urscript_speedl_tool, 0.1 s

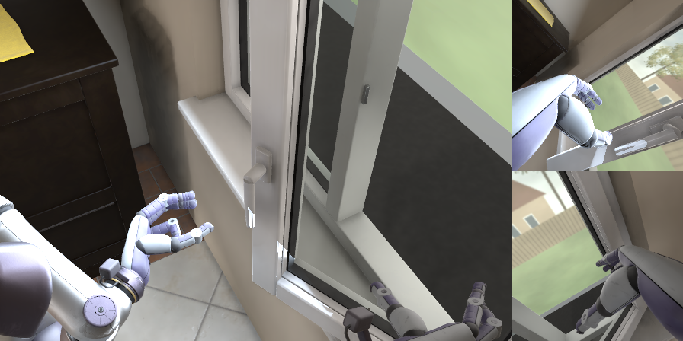R 221 627 340, 14 45 88, 99 -6 -13, 106, tips 16 -12 136, 28 115 137, 6 116 138, -18 116 134. L -103 736 550, 89 -2 46, 45 -12 -88, 58, tips 17 -14 137, 26 -88 138, 6 -88 138, -11 -31 88. Camera 1948, 0 75 66, 100 0 0

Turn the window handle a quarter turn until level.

speedl(in_tool([-0.027, 0.057, -0.043, 0.00, 0.00, 0.00]), a=5) # right
rq_move(0) # right
set_thumb([0.000, 0.000, 0.000]) # right
set_index([0.000, 0.000, 0.000]) # right
set_middle([0.000, 0.000, 0.000]) # right
set_ring([0.000, 0.000, 0.000]) # right
speedl(in_tool([0.000, 0.100, 0.056, -0.19, 0.49, 0.27]), a=5) # left
rq_move(121) # left
set_thumb([0.000, 0.040, 0.004]) # left
set_index([-0.001, -0.015, 0.005]) # left
set_middle([0.000, -0.023, 0.004]) # left
set_ring([0.000, -0.004, 0.016]) # left
